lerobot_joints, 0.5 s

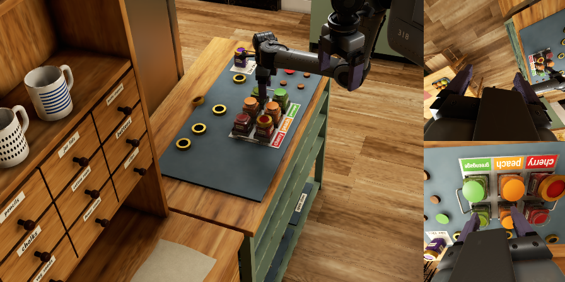R joints -2 2 61 92 47 -94 118, 152 -608 130, 0 0 -100, 72 69 0, 70. L joints 152 1 -115 116 -38 45 -147, 316 -54 583, 0 0 -100, 0 -100 0, 94. Torso joints 696. Base. Camera 1048 713 1333, -33 -66 -67, -86 51 -8
{"right_j1.pos": -2.5, "right_j2.pos": 1.9, "right_j3.pos": 61.3, "right_j4.pos": 92.3, "right_j5.pos": 46.7, "right_j6.pos": -94.2, "right_j7.pos": 118.5, "right_grip.pos": 75, "left_j1.pos": 151.7, "left_j2.pos": 0.6, "left_j3.pos": -114.9, "left_j4.pos": 115.5, "left_j5.pos": -38.1, "left_j6.pos": 45.4, "left_j7.pos": -147.1, "left_grip.pos": 100, "t1.pos": 695.6, "forward.pos": 0.0, "left.pos": 0.0, "turn_left.pos": 0.0}

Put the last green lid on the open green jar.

{"right_j1.pos": 2.0, "right_j2.pos": 14.7, "right_j3.pos": 83.8, "right_j4.pos": 72.9, "right_j5.pos": 15.4, "right_j6.pos": -87.4, "right_j7.pos": 76.8, "right_grip.pos": 75, "left_j1.pos": 151.7, "left_j2.pos": 0.6, "left_j3.pos": -114.9, "left_j4.pos": 115.5, "left_j5.pos": -38.1, "left_j6.pos": 45.4, "left_j7.pos": -147.1, "left_grip.pos": 100, "t1.pos": 695.6, "forward.pos": 0.1, "left.pos": 0.1, "turn_left.pos": 0.0}
